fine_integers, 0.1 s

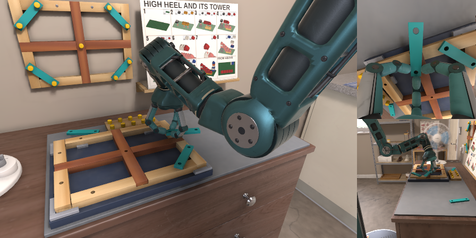R 463 -136 62, 0 0 -100, -29 96 0, 22, tips 0 -22 137, 17 10 137, -14 8 135. Base. Camera 102 296 386, 55 -71 -44, -78 -62 3
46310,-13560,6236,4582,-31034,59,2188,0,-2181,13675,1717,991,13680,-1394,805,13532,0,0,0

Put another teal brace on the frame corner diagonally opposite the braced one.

48570,-10306,6229,7137,-30551,64,706,0,-1832,13482,1315,790,13462,-1311,715,13496,0,0,-5
